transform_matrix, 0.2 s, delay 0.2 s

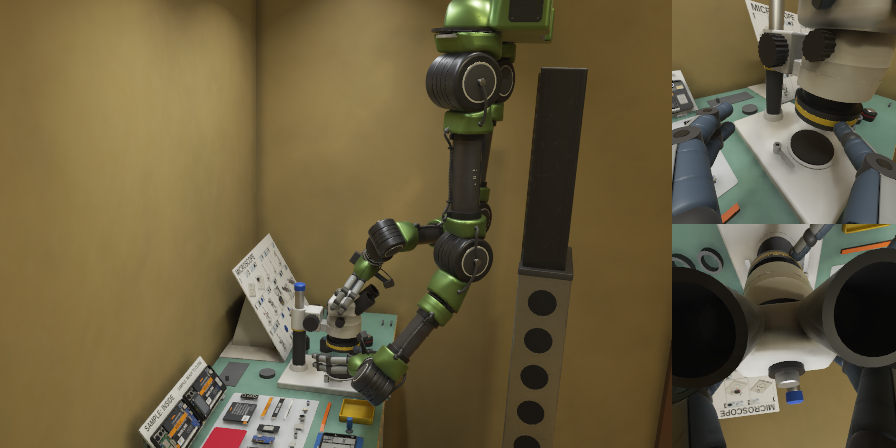R 375 75 1002, 51 12 -85, -13 99 6, 97, tips 0 -57 145, 12 57 146, -12 57 146. L 358 158 888, 82 -55 -16, -56 -83 -2, 111, tips 0 65 145, 12 -63 147, -12 -63 147. Base. Camera -105 1579 1591, 31 -92 -23, -95 -32 3
right matrix: -0.852 -0.135 0.506 0.375 -0.087 0.989 0.117 0.075 -0.516 0.056 -0.854 1.002; gripper: 0.097; thumb: 0.000 -0.057 0.145; index: 0.012 0.057 0.146; middle: -0.012 0.057 0.146
left matrix: 0.126 -0.563 0.817 0.358 -0.105 -0.826 -0.554 0.158 0.987 -0.016 -0.163 0.888; gripper: 0.111; thumb: 0.000 0.065 0.145; index: 0.012 -0.063 0.147; middle: -0.012 -0.063 0.147
base: 0.000 0.000 0.000

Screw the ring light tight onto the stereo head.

right matrix: -0.855 -0.131 0.501 0.375 -0.082 0.990 0.118 0.075 -0.512 0.060 -0.857 1.001; gripper: 0.083; thumb: 0.000 -0.013 0.139; index: 0.012 0.023 0.144; middle: -0.012 0.020 0.143
left matrix: 0.133 -0.515 0.847 0.354 -0.097 -0.857 -0.506 0.112 0.986 -0.015 -0.164 0.888; gripper: 0.110; middle: -0.012 -0.063 0.146
